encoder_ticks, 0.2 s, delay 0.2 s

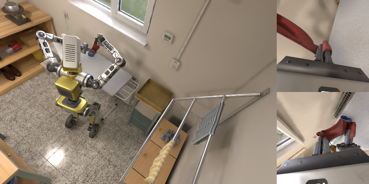R joints 132 29 -103 95 -79 45 135, 520 15 1183, 61 55 -57, -56 -20 -80, 5. L joints -40 136 37 120 58 1 174, 486 69 1032, 53 -73 -44, -59 6 -81, 4. Torso joints 330. Base. Camera -681 -676 2195, 60 6 -80, 33 -93 18
3553,2377,878,3132,1155,2564,3581,5,1595,3597,2467,3411,2704,2054,4024,4,330,0,0,2048

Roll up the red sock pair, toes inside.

3543,2379,875,3140,1149,2548,3598,0,1585,3587,2478,3413,3038,2045,3913,0,330,0,0,2048
